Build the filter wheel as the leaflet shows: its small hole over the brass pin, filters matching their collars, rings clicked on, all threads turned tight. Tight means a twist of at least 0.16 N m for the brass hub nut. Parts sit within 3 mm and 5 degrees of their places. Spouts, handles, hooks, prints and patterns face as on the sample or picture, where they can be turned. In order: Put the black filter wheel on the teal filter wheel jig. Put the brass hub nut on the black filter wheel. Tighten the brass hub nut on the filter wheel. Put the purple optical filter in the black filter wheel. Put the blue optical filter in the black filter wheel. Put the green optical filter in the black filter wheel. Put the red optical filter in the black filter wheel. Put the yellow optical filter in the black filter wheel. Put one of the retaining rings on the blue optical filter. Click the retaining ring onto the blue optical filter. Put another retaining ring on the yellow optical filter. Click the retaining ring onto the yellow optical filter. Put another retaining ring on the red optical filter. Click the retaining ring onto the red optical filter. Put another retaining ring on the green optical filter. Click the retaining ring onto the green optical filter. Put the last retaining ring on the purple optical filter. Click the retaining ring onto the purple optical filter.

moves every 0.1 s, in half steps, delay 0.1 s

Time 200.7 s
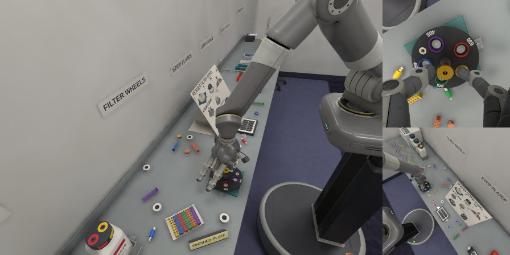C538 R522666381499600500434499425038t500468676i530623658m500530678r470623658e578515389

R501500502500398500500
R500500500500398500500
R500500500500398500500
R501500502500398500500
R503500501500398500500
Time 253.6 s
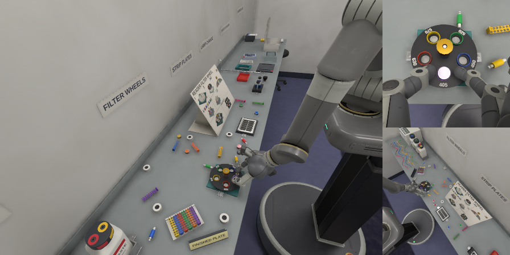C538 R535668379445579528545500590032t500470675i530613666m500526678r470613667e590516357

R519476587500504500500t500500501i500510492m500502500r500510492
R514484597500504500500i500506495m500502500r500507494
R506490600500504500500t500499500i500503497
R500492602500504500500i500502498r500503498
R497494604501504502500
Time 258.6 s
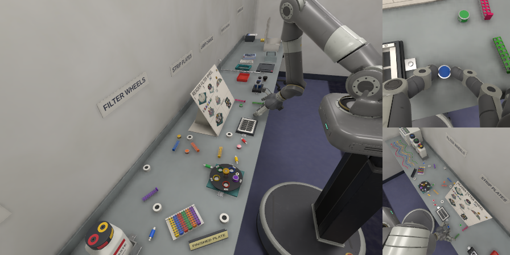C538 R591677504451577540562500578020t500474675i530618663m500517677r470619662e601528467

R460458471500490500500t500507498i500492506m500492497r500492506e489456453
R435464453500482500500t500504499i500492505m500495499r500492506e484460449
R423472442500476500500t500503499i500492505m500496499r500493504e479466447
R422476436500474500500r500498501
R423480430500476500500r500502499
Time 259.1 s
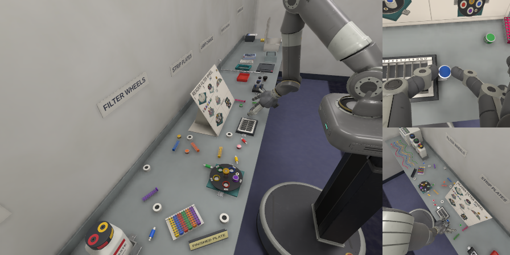C538 R574668490445578530548500588020t500474675i530606671m500518678r470608670e596518453

R425484426500476500500i500500499r500499500
R429488424500474500500i500501499r500499500e479484454
R432488422500474500500i500502499r500500499e477486453
R436488417500476500500r500499500e481488455
R441490414498476501500e483490458
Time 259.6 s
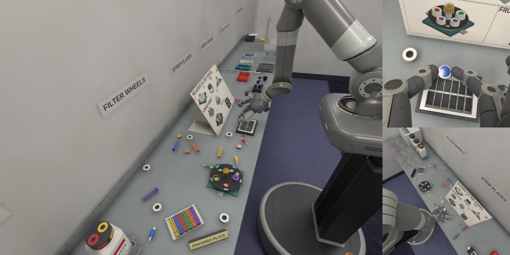C538 R554664468440578517526499597020t500474675i530607670m500518678r470608669e591513439

R445492412498476501500
R448494410500474500500
R453496407500474500500
R458496403498476501500e484496456
R463496403498476501500
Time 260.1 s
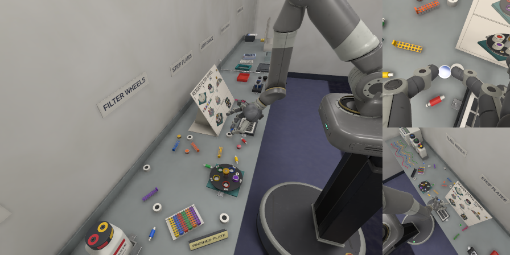C538 R540663442437578502503500600020t500474675i530607670m500518678r470607669e586511427

R468498400500474500500
R473500401500476500500
R477502399498476501500e486502455
R481504398498476501500e483504454
R485506396500476500500
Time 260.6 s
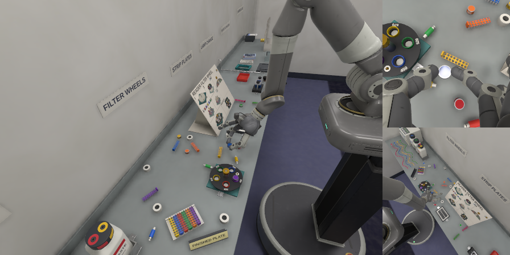C538 R533663413438578487479500598020t500474675i530607670m500518678r470607669e583511415

R491510399500476500500
R495516406498478501500
R497522431498484501500
R500522458
R501514478500498500500
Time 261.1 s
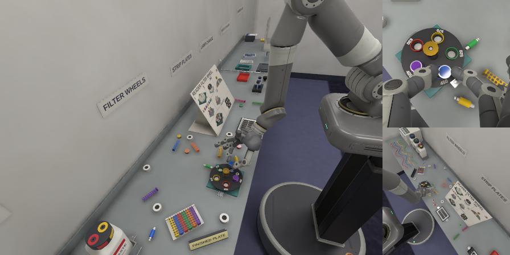C538 R531668392441578477464500593020t500474675i530607670m500518678r470607669e577515406

Re496504486
hold
hold
hold
hold
R501506502
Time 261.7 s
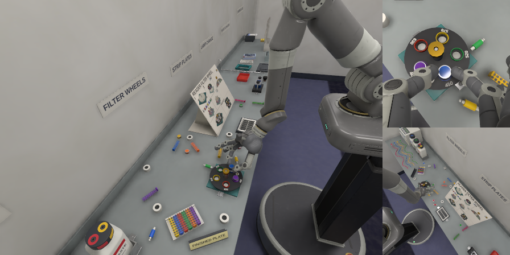C538 R531668391441578477463500593020t500474675i530607670m500518678r470607669e576516404

R499512503
R499512503
R500510500
R500508500
R500506500
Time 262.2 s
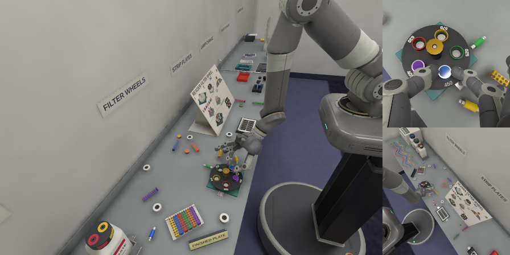C538 R531671391441578477463500593020t500474675i530607670m500518678r470607669e574519405

R500506500
R502506499
R502504499
hold
hold
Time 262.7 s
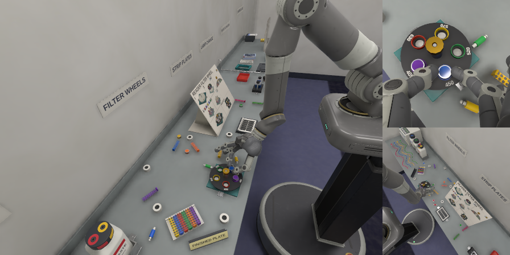C538 R532673391441578477463500593021t500474675i530607670m500518678r470607669e573520405

Rt500503499m500497499
Rt500501500m500499500
Rt500499500m500501500
Rt500498500m500502500
Rt500496500m500503500
Rt500496500m500503500
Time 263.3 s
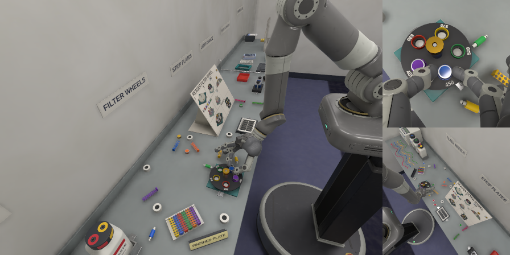C538 R532672391441578477463500593025t500472676i530607670m500521678r470607669e573520405

Rt500498500i500506496m500506500r500506497
Rt500501500i500511492r500511493
Rt500501500i500513490r500512491
R500498500i500511492r500510492
R501494502i500507495r500507494
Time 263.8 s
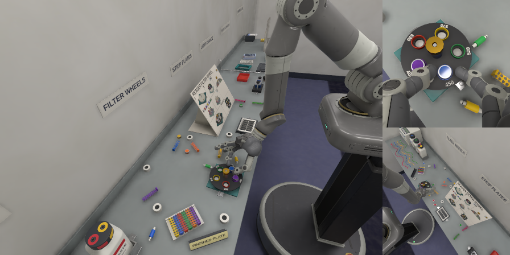C538 R531672391441578477463500593032t500471676i530621660m500527678r470620661e573520405

R501480506i500504497
R502466518500504500500r500503498
R505466546500516500500
R508474573500528500500t500499500m500501500
R511482590500534500500e519482519
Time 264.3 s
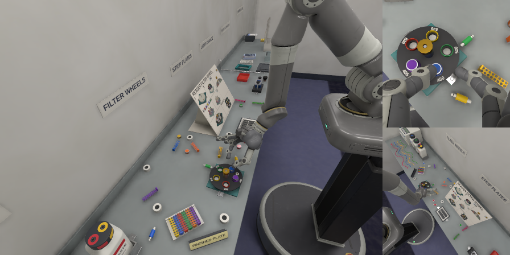C538 R533665401439578484474500597032t500471676i530624657m500527678r470625657e580513409

R512486594500536500500e515486517
R515490592500538500500t500499500e513490520
R515494595500538500500e511494521
R516496594502538499500e507496519
R518496593502538499500e506498517
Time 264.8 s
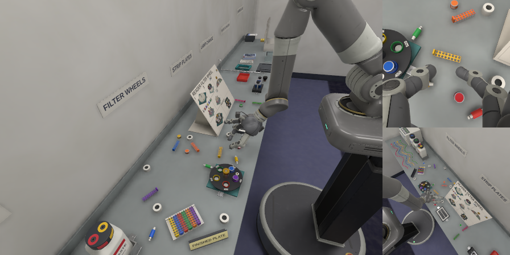C538 R537663428438578506510500599034t500470676i530624657m500528678r470625657e583510415

R520498592500538500500e504500518
R521498593500538500500e503502517
R521500593502538499500
R522500592503538501500
R524500591503538501500
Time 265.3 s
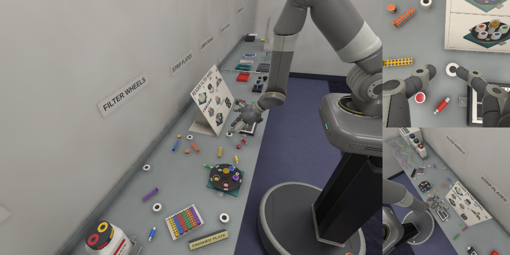C538 R543662454444578528545500589034t500470676i530624657m500528678r470625657e584511421

R527502592500538500500
R526502590500536500500
R527502592502538499500e494510509
R529504591502538499500e490512506
R529506588502538499500e489514512
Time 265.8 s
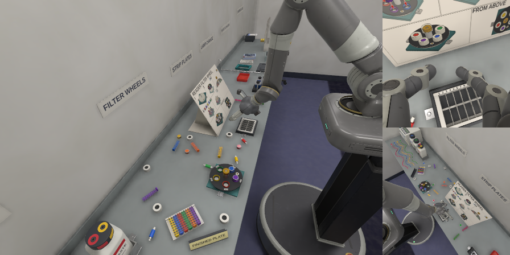C538 R551663480457578546574500568034t500470676i530624657m500528678r470625657e584513426

R532506589502538499500e487516513
R532506589500538500500e486518511
R532508589500538500500
R535508589502538499500
R536510588502536499500
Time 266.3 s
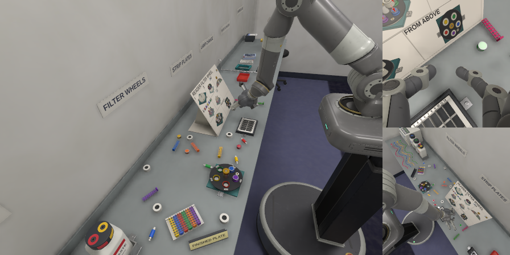C538 R561665506477578558593500536034t500470676i530624657m500528678r470625657e581519431

R535512586502536499500
R538516583502536499500
R534520578502534499500
R527524558500522500500
R519524538500508500500
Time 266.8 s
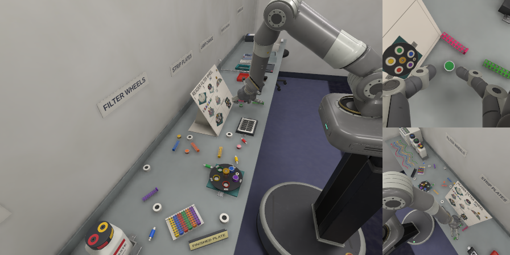C538 R570670527496578562600500507034t500470676i530624657m500528678r470625657e575529437

R512514519
hold
hold
hold
R497508499
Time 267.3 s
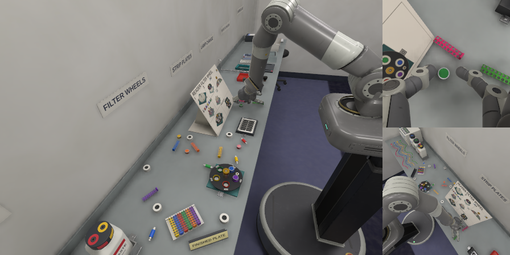C538 R572672530496578563600500506034t500470676i530624657m500528678r470625657e575531440

R493516497
R493518497e481522493
R497518499e483522496
R502518499502502499500e493514504
R503516501t500504500m500495500e497512507
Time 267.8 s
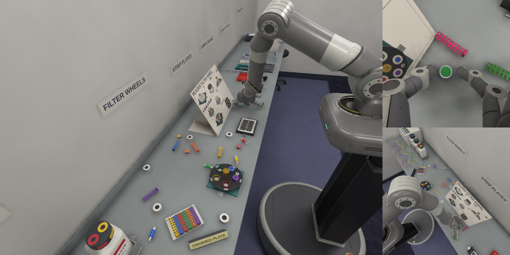C538 R571677529497578563600500506034t500470676i530624657m500528678r470625657e572536440

R501512502500500500500t500505500m500494500e496510505
R500510500m500494500
Rt500505500m500494499
Rm500494499
Rt500505500m500494500
